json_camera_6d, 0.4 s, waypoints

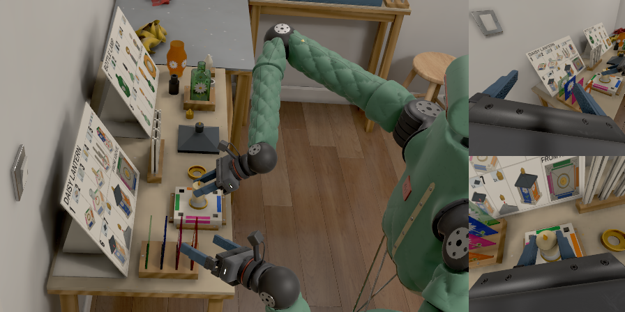R -103 91 1889, -86 41 30, -3 -63 77, 37. L -70 198 1462, -78 -36 51, 56 -5 83, 110. Camera 2115, 9 -77 -63
{"right": {"position": [-0.103, 0.091, 1.889], "rotation": [-0.505, -0.657, -0.560, -0.031, -0.635, 0.772], "gripper": 0.037}, "left": {"position": [-0.070, 0.198, 1.462], "rotation": [0.272, -0.933, -0.238, 0.561, -0.047, 0.826], "gripper": 0.110}}

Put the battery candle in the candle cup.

{"right": {"position": [-0.104, 0.099, 1.895], "rotation": [-0.512, -0.656, -0.554, -0.032, -0.630, 0.776], "gripper": 0.031}, "left": {"position": [-0.070, 0.197, 1.462], "rotation": [0.272, -0.932, -0.238, 0.561, -0.047, 0.827], "gripper": 0.110}}
